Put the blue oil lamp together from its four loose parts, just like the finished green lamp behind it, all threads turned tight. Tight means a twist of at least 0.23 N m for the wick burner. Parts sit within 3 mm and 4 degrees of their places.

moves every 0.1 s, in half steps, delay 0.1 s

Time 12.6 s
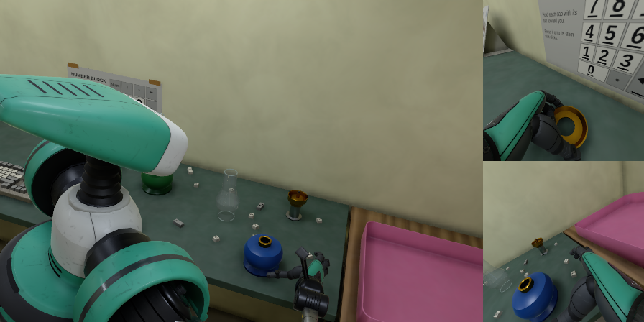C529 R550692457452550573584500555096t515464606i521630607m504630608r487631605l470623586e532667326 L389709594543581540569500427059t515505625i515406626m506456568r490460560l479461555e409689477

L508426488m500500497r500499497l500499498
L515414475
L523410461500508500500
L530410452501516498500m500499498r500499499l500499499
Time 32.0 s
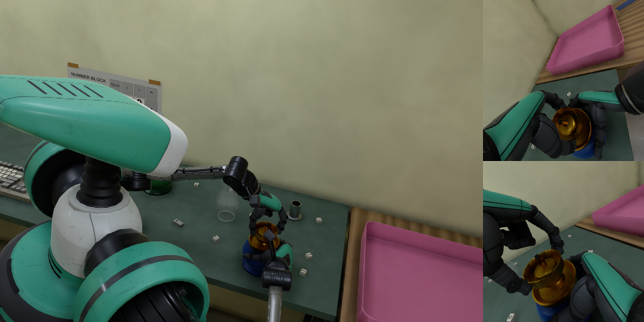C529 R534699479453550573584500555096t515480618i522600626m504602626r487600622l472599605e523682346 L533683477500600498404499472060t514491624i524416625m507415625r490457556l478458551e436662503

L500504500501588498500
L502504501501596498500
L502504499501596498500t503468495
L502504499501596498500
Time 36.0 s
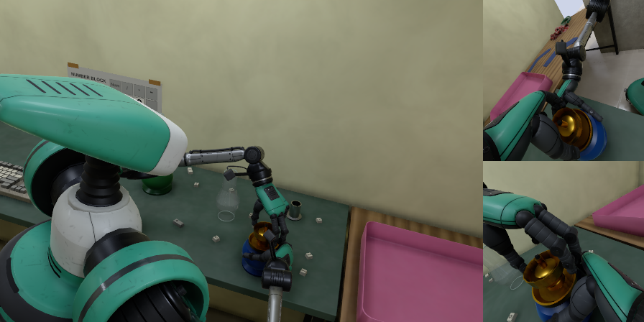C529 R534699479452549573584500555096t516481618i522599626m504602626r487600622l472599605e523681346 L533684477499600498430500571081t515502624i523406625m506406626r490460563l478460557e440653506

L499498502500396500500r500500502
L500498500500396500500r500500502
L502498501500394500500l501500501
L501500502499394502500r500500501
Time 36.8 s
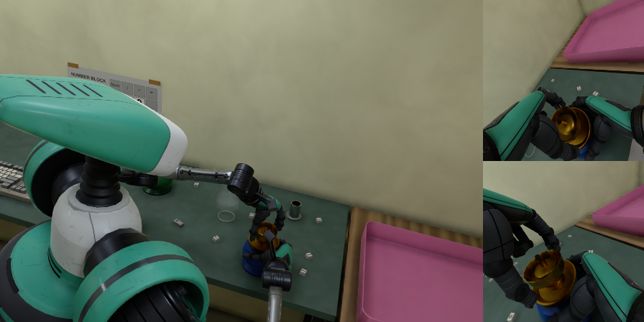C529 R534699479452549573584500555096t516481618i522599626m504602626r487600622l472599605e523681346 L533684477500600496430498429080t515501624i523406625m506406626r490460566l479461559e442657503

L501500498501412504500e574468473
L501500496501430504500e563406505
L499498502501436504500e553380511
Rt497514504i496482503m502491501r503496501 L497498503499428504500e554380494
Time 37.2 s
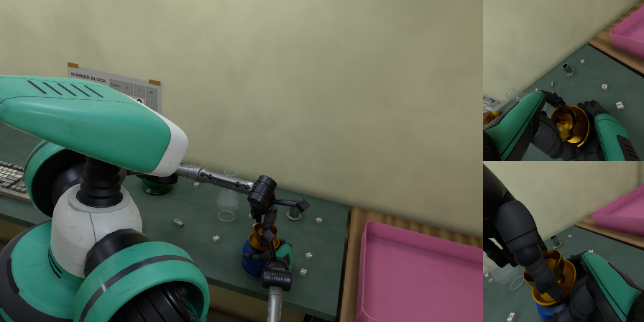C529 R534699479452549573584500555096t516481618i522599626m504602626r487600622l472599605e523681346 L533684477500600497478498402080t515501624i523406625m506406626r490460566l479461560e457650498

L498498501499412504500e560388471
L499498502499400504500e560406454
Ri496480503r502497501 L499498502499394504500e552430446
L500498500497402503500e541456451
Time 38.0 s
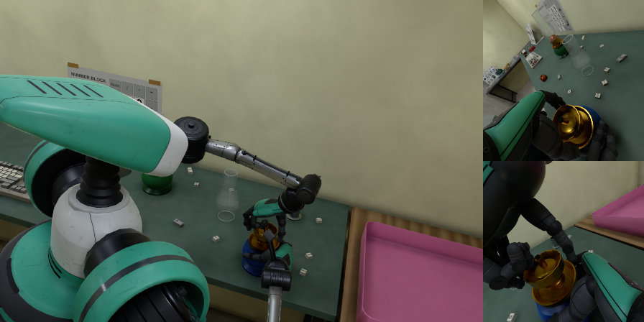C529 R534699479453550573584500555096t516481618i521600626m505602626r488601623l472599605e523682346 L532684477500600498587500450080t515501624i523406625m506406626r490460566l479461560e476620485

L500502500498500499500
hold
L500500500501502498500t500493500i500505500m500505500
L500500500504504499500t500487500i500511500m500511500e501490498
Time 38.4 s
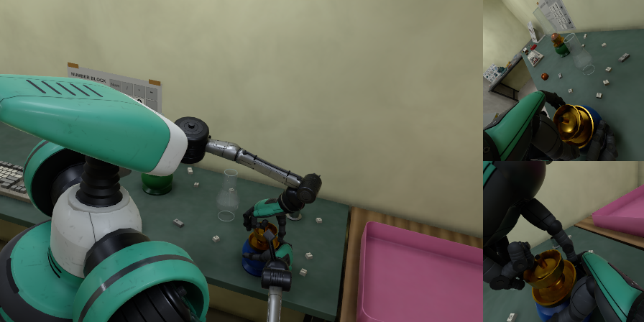C529 R534699479453550573584500555096t516481618i521600626m505602626r488601623l472599605e523681346 L532684477500600497587499451080t515501624i523406625m506406626r490460566l479461560e476620485

L499500502504506499500t500487500i500512500m500512500e501486498
L500500500502510501500t500488500i500511500m500512500
L502500501500524500500t500495500i500502500m500501499
L502500501500544500500t500484499i500507500m500505498r500500497l500499498
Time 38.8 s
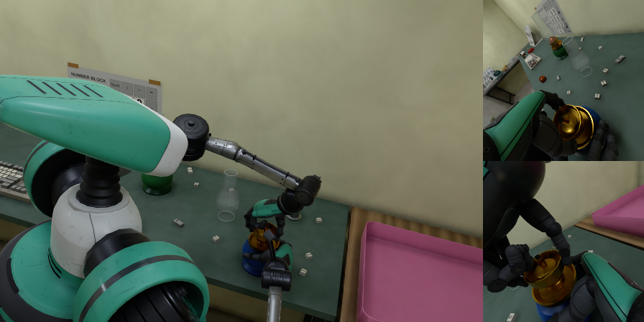C529 R534699479453550573584500555096t516481618i521600626m505603626r488601623l472599605e523682346 L532684477500600500584500445061t515491624i524414626m506416626r490460566l479461560e476618485

L502498501501568498500t501473496i499513499m500511497l500500497
L504498501501588498500t502471495i499516499m500514497r500500497l501500497e471466529
L504498501502598501500t502471495i499518499m500516497r500500497l501500498
L504498501502602501500t503472495r500500497l501499498
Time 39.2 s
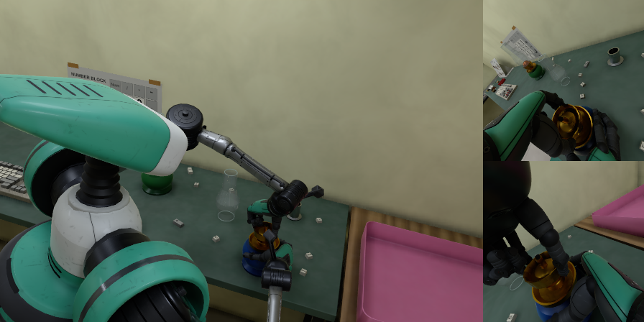C529 R534699479453550573584500554096t516481618i521600626m505603626r488601623l472599605e523681346 L532684478500600499543499410059t514488624i523413625m506415625r490460563l479461556e471614489

L504498499502604499500t504472495r500500497l500500498e446466543
L504498499502604499500r500500497l500500498
Rt498513504i498480503m500490501 L505496497502604501500
L507496498502604501500t506472495r500499497l500499498e429490547
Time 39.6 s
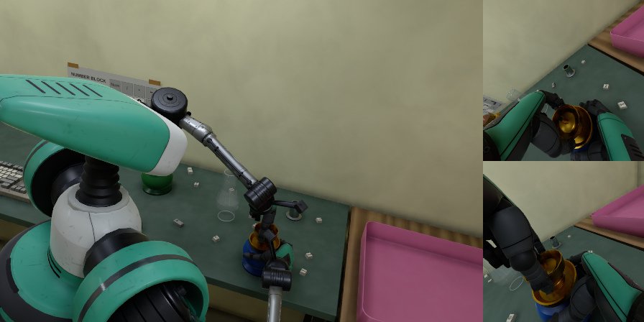C529 R535699478453550573584500554096t516481618i521600626m505603626r488601622l472599605e523681346 L532684478500600500468500405059t513488624i523413626m506415625r490460559l479460554e460607499

L505498495501604498500
L505498495501604498500e423502539
L504498495501602498500t507471495r499499499l500499499
L504498493501594498500e444504522
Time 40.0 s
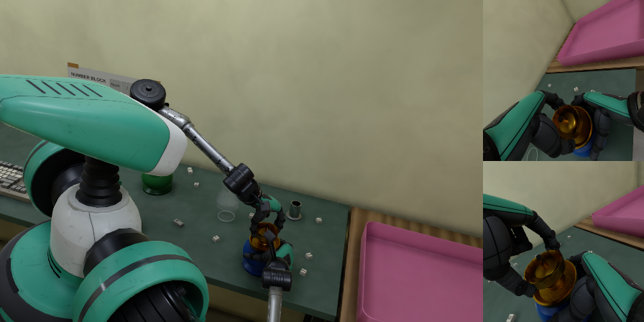C529 R535699478453550573584499554096t515481618i522600626m505602627r488601622l472599605e523681346 L532684478499600500416499446059t512489624i523414626m505416625r490459557l479459552e444606508

L504498493501586498500e464498511
L504498493499578498500t508470495r500499499e477506508
L504498493499572498500
L504498493499568498500e493540510
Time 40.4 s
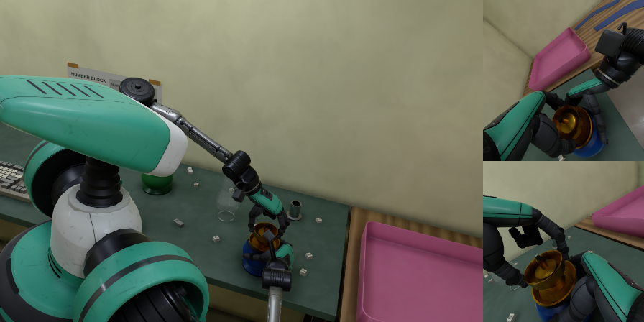C529 R534699478453550573584499555096t514480618i522599626m505602627r489601622l472599605e523682346 L533684478499600501401499514059t513490624i523414626m505416625r490458556l478459551e436607511

L502498492499570498500e496572513
L502498492499574498500e508588508
Rt501514504i497483502m499491500r500497501 L500500492498580499500i499515498m500513497r500499500e523580498
L500500492498592499500
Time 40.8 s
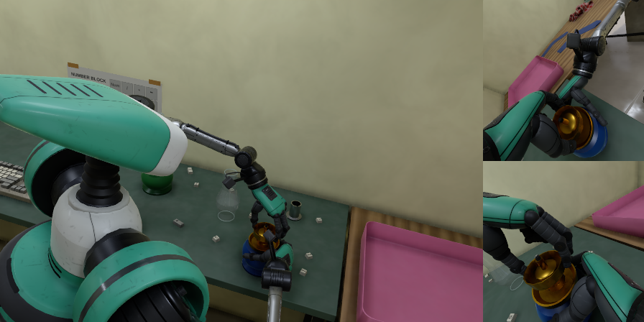C529 R534699478453550573584499555096t514480618i522599626m505602627r489601622l472599605e523682346 L533684478500600501418499557059t514491624i523415626m505417625r490458556l478459551e435620513

L498500491498600501500
L497500489498604501500
L496500491498600501500e583510457
L496500491498586501500
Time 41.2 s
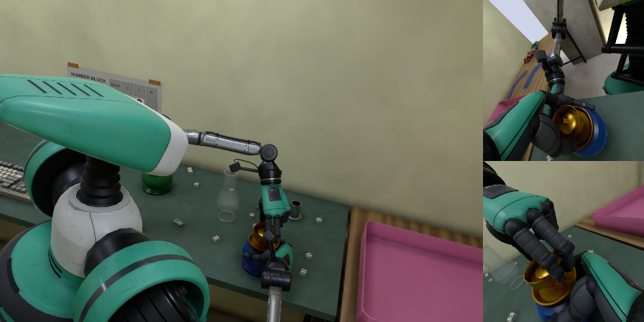C529 R534699478453550573584499555096t516481619i522599626m504602626r488601623l472599605e523681346 L533684478501600501484499599059t515491624i523416625m505418625r490457556l478459551e448629508

L494498492499562502500i499514499m501511498
L494498492499532504500
L495498495
L495498495498502501500
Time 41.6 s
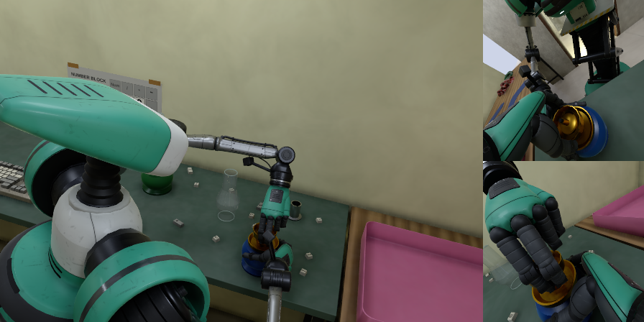C529 R534699478452550573584499555096t517481619i522599626m504602626r488601623l472599605e523681346 L533684477501600500521499598059t516492625i522416625m505419625r490457556l478459551e460630501

hold
Rt498513504i498483503r502498500
L500500500500500500500t503467494i500513499m501510498
hold
hold
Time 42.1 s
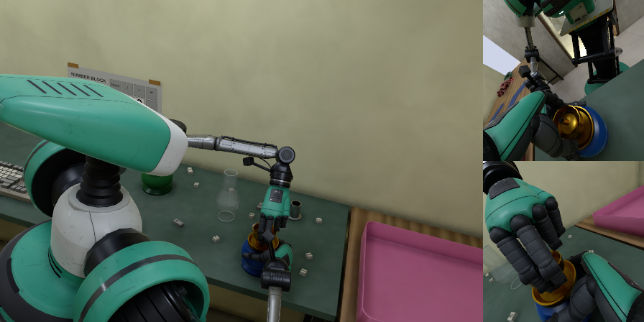C529 R534699478452550573584499555096t516481618i522599626m504602626r488601623l472599605e523681346 L533684477501600500521499598059t516492625i522416625m505419625r490457556l478459551e460630501

hold
L500500500500500500500t501468494
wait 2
L500500500
hold
L500500500
hold
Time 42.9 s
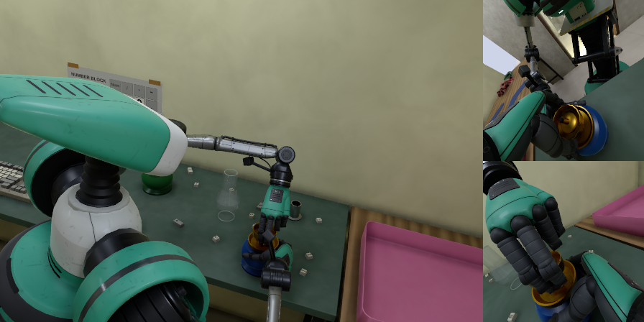C529 R534699479453549573584500555096t516480618i522599626m504602626r489601623l472599605e523682346 L533684478502600501521499598059t517491624i523415625m506418626r490457556l478459551e460630501

Lt500469494i499515499
Lt500472495i499513499m500510498
L499500498t500487499i500506500m500505499
L495498495498500501500t501500500i500499500m500500501
L496498493497498503500t501501500m500499500
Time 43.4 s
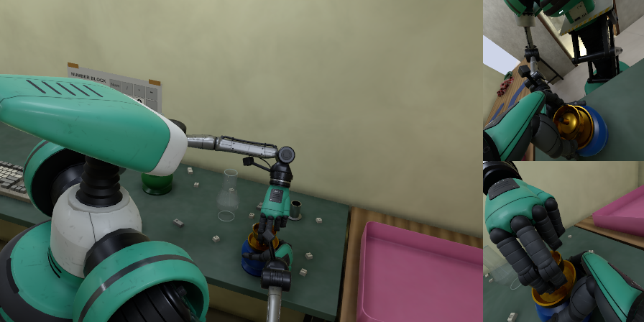C529 R534699479453549573584500555096t516480618i522599626m504602626r489601623l472599605e523682346 L533684477502600501521499598061t516492624i523415625m506418626r490457556l478459551e460630501

L497500495499496502500t501500500i500497500m500497500
Rt497514505m501492501r500497501 L499500498500478500500t502499500i500497500
L500500500500454500500t502499500i500496500m500496500
R499506502498500499500 L499498502498430499500t502504500i500491500m500491500r500502503l500501501e439496539
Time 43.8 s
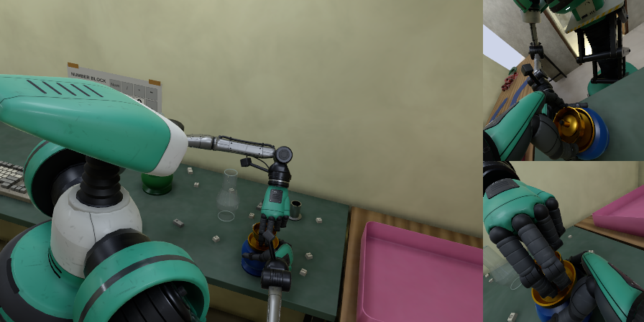C529 R534699479453549573584500555096t516479618i522599627m505601627r488601623l472599605e523682346 L533684477500600500509500600069t515498624i523412625m506415626r490457556l478459551e458630503

R499506502t498515505r501499500 L499498502498410499500t501505501m500491500r500503504l500502505
L499498502498400499500i500496500r500502507l500501504
L501498502499398498500t499500500i500501500e422476532
L501498502497404497500i500501500r500500504l501500502
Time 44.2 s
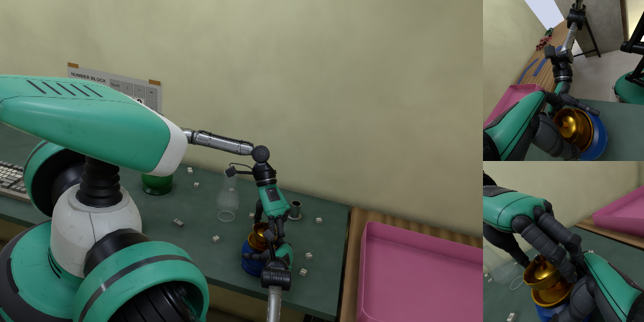C529 R534699479453550573584499555096t516479617i522598627m505601627r488601623l472599605e523682346 L533684477499600501454499589082t516503625i524405626m506406626r490460561l478460555e443629511

L502498501497414497500
L502498501499420498500r500500502l500500502
L502498501499422498500l500500502
L502498501499422498500
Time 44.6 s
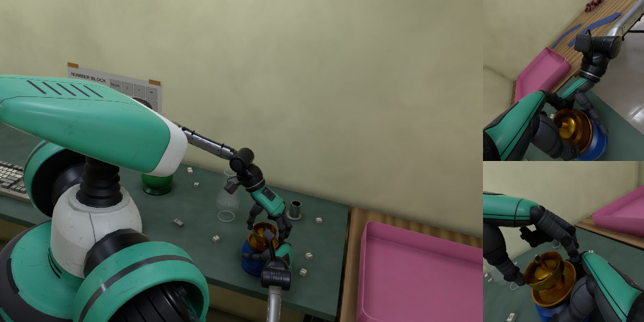C529 R534699479453550573584500555096t515478617i522598627m505601627r488601623l472599605e523682346 L533684477499600500406499535080t515501624i524406626m506406626r490460565l478460558e434622514

L500498500498418499500
L501500502498410499500l500501501
L501500502498404499500
L502500501498400499500e565496476
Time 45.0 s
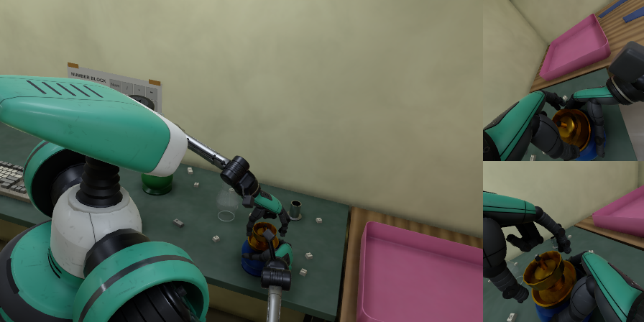C529 R534699479453550573584500555096t515478617i522598627m505601627r488601623l472599605e523682346 L533684477500600499402500481080t515501624i524406626m506406626r490460566l478461559e435620513

L502500501500398500500
L501500502500396500500l501500500
L498504501499396502500e583508457
L498502501499398504500
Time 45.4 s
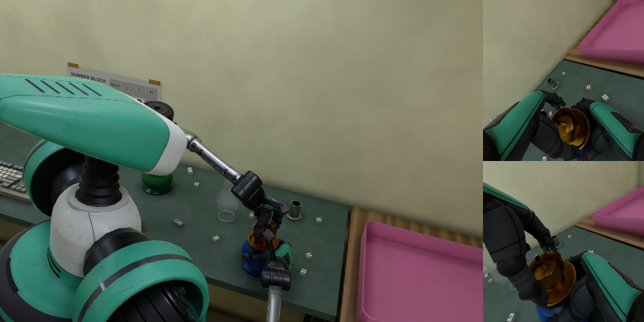C529 R534699479453550573584500555096t515478617i522598627m505601627r488601623l472599605e523681346 L533684477502600499450500413080t515501624i524406626m506406626r490460566l479461559e450621508

Rt500515505r500498500 L498502499499398504500e576498444
L498502499497398503500e568474440
L498500499497398503500e562450434
L498500499499398504500e555468436
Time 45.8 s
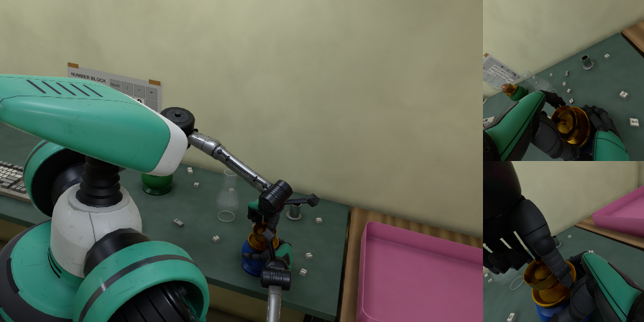C529 R534699479453550573584499555096t516480618i522598627m505601627r488601623l472599605e523681346 L533684478501600499524499403080t515501624i524406626m506406626r490460566l479461559e465619497

L498498499499404502500e541490449
L498502499498418501500e530496460
L500500500498442501500
L500500500499474502500e511498484
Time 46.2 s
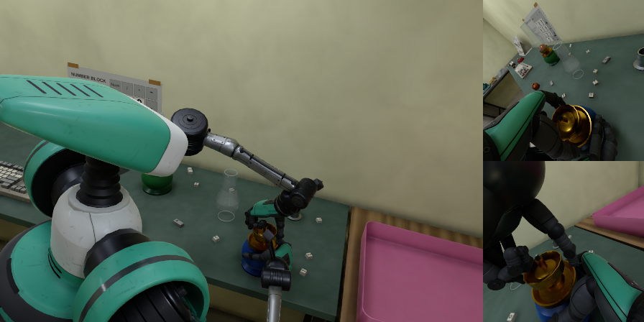C529 R534699479453550573584499555096t516480618i522598627m505601627r488601623l472599605e523682346 L533684477501600500579499438080t515501624i524406626m506406626r490460566l479461559e475615485

L499500502500494500500
hold
L500500500
L500500500499502502500t500494500i500504500m500504500
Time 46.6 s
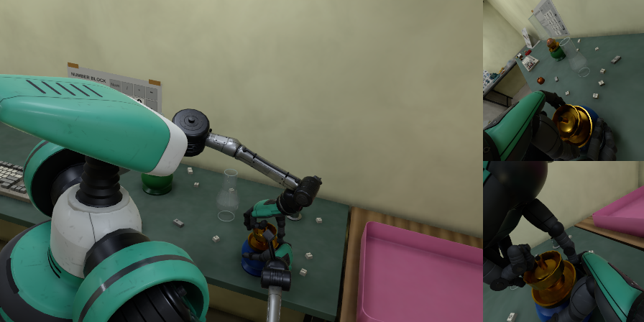C529 R534699479453550573584499555096t516480618i522598627m505601627r488601623l472599605e523681346 L532684477501600500583500444080t515501624i524406626m506406626r490460566l479461559e476614484

L502500501499504502500t500488500i500510500m500510500
L502500501499506502500t500487500i500511500m500511500
L500500500499510502500t500488500i500499500m500512500
L502500501500522500500t500498500i500502500m500502499
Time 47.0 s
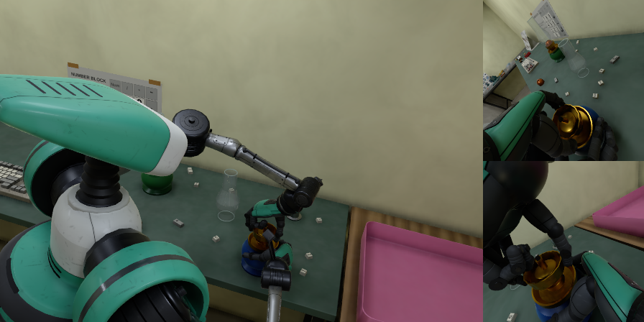C529 R534699479453550573584499555096t516480618i522598627m505601627r488601623l472599605e523681346 L532684477499600500581501441063t515491624i524411625m506413626r490460566l479461559e476614483

L504500501500542500500t500487499i499508500m500506498r500500498l500499498
L504500501500564500500t500477497i499515500m501512497r500500497l500500497
L504500501500586500500t501473495i499516499m501515497r500500497
L504498501501600498500t502472495i499518499m501518497r500500497l501500498e461460535
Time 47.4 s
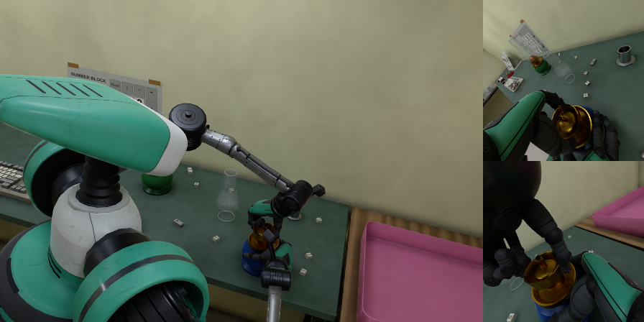C529 R534699479453550573584499555096t516480618i522599627m505601627r488601623l472599605e523682346 L532684477499600500554500416061t514488624i524411625m505413625r490460564l479461557e474612486

L504498501501604498500r500500497l501499498
L504498499500604500500t504473495r500500497l501499498
Rt497514504m500492500r501497501 L504498499500604500500t505472495r500500497l500500498e437476547
L507498498500604500500
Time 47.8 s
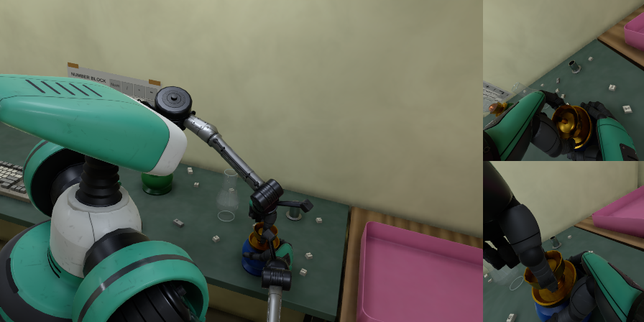C529 R534699479453550573584499554096t517481618i522599626m505602627r488601622l472599605e523681346 L532684478499600500480499402060t513488624i524413625m505413625r490460560l479460555e463605495

L505498495501604498500t506471495r500499497l500500498e426492548
L505498495499604498500
Ri498482503r501498500 L505498495498606499500e425502539
L504500495501600498500t507471495i498515499m500516497r499499499l500499499
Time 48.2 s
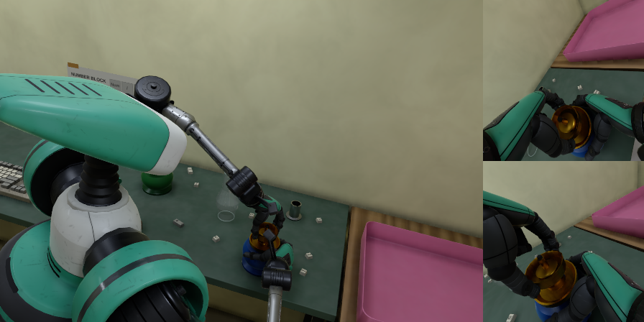C529 R535698478453550573584499554096t517481619i522600626m504602627r488601623l472599605e523681346 L533684478498600500424498435060t512489624i524413625m505414625r490459557l479460552e448603505

L504498495499590498500
L504498493499582498500t508470494m501515497r500499499l500499499e470506512
L504498493499576498500
L504498493499570498500e487536515
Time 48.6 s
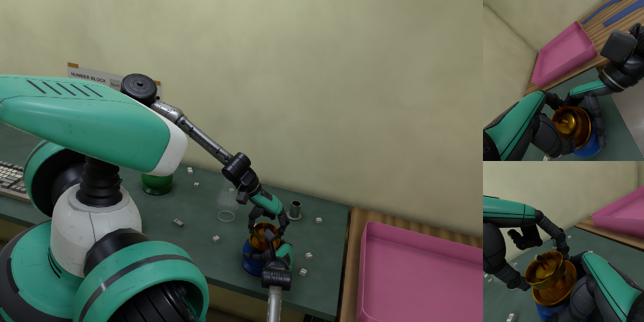C529 R534699478453550573584499554096t516481618i522600626m504602627r488601622l472599605e523682346 L533685478498600500400498497060t513490624i523414625m504415625r490458556l478459551e437604510

L506498493499568498500e488570520
L504498493499572498500e498590516
L502500494496580499500e510594507
L502500494496586499500t506468495i499512499m501512498r499499500l500499500
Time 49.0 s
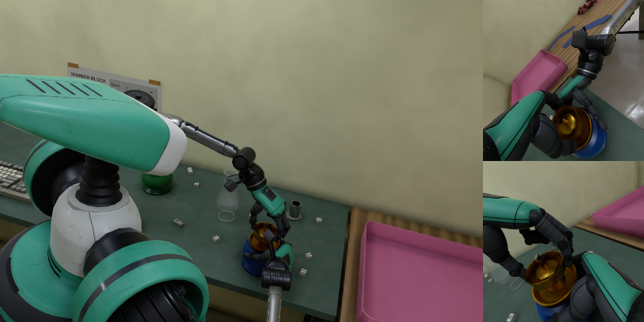C529 R534699478453550573584499555096t516481618i522600626m505602627r488601622l472599605e523681346 L533685478498600501416498554060t514491624i523415625m505417625r490458556l478459551e436616513

L500500492498594499500
L501498490498602499500
L499500489498606501500
L499500489498600501500e589508450
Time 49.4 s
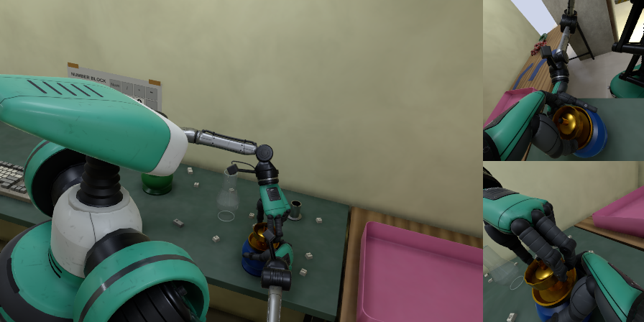C529 R534699479453550573584499555096t516481618i523599626m505602627r488601622l472599605e523682346 L533685478500600501463499593060t516492624i523416625m505417625r490457556l478458551e446628510

L496500491498586501500e576498451
L496498491499566502500t502467495m501510498
L496498493499536502500
hold
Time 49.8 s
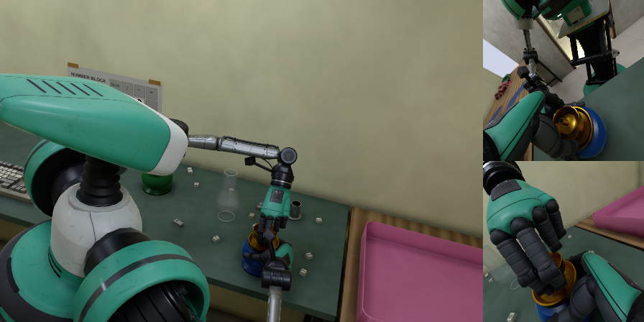C529 R534699478453550573584499555096t516481618i523599626m505602627r488601622l472599605e523681346 L533684477500600500524500597060t517493624i523416625m505418625r490457556l478458551e461629500

Lt500467494m501509498
L497498495499502502500
hold
hold
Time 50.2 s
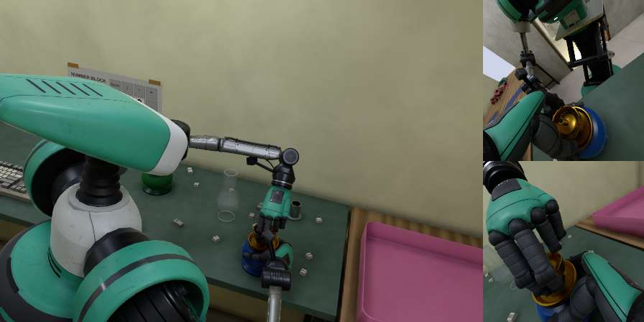C529 R534699478453550573584499555096t516481618i523599626m505602627r488601622l472599605e523681346 L533684477500600500529500596060t516493624i523416625m505418625r490457556l478458551e463629499

L500500500500500500500
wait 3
L500500500500500500500
hold
L500500500
hold
L500500500t501468495m501512498
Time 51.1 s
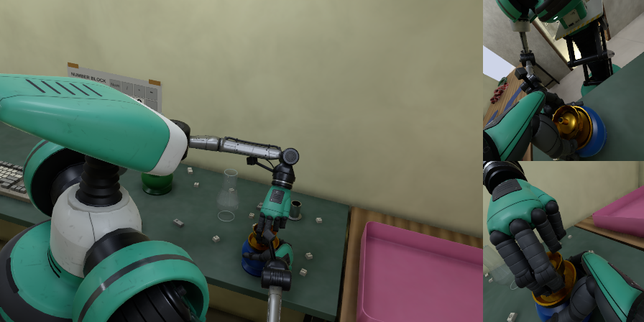C529 R534699478453550573584499555096t516481618i523599626m504602627r488601622l472599605e523681346 L533685478500600500529500596060t516491624i523415625m505416625r490457556l478458551e463629499

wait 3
Lt500470495m501511498
L499500496t500485499i500506500m501506499
L498498493498500501500t501500500i500499500m500500501
L498498493t500501500m500499500
L497500495498492499500i500497500m500497500
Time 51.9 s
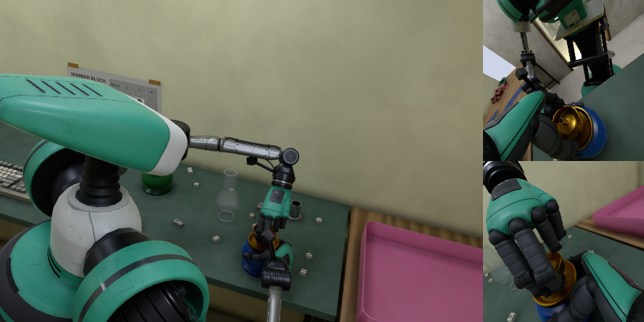C529 R534699478453550573584499555096t516481618i523599626m504602627r488601622l472599605e523681346 L533684477499600500529500596064t516495624i524415625m505416626r490457556l478458551e463629499

L499500498500470500500t500499500i500497500m500497500
Ri496482502m501491500r501497501 L500500500500446500500t501499500i500496500m500496500
L500500500498422499500t501505500i500492500m500492500r500501504l500500502e431496545
L499498502498402499500t501506500l501502505
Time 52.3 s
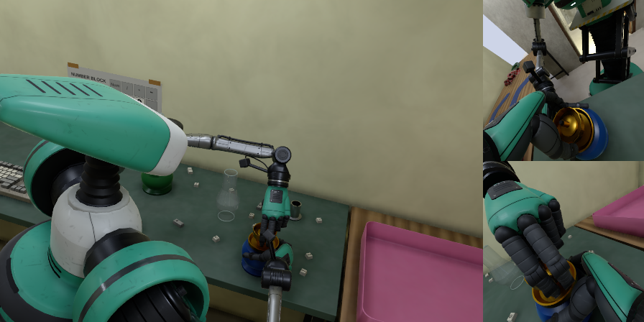C529 R534699478453550573584499555096t516481618i522598627m505602626r488602623l472599605e523681346 L533685477499600500501500600072t514498624i524410625m506412626r490457556l478458551e457630503

L499498502498394499500t502504500i500497500r501503504l500502503
L501498502499396498500t501500500m501498499r500501505l501502505e422474534
L502498501499404498500t500498500r500501505
L502498501497414497500r500499503l501501503
